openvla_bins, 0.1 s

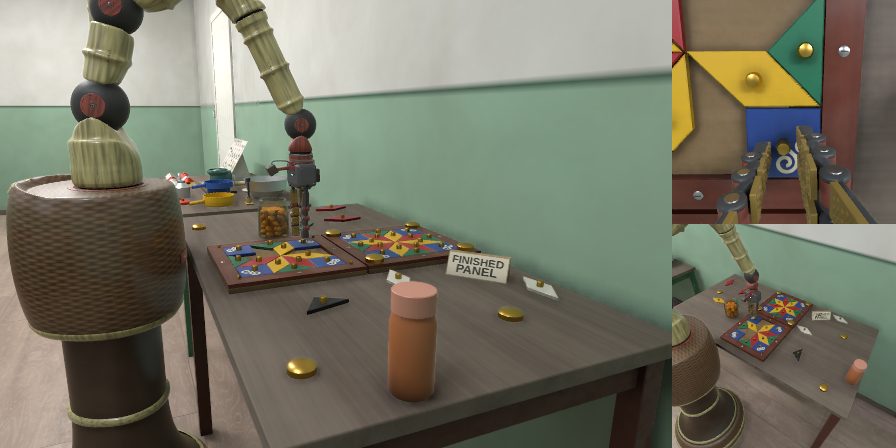R -90 14 1296, 0 97 23, -42 -21 89, 23. Base. Camera 371, 0 -97 -23

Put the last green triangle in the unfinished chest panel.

127 110 128 128 128 128 69 128 128 128
